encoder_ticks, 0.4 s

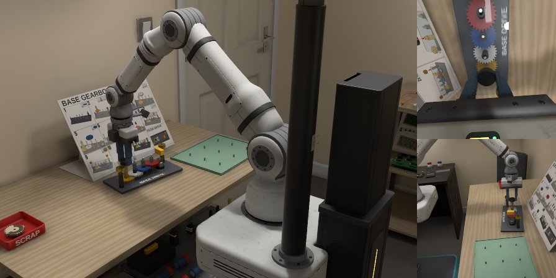R joints 3 44 91 0 45 95, 650 -35 851, -1 0 -100, -99 15 1, 33. Torso joints 480. Base. Camera -466 941 1511, 57 -73 -37, -79 -61 0
2086,2548,3088,2045,2559,3133,33,480,0,0,2048

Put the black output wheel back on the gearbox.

2086,2541,3089,2046,2564,3132,0,480,0,0,2048
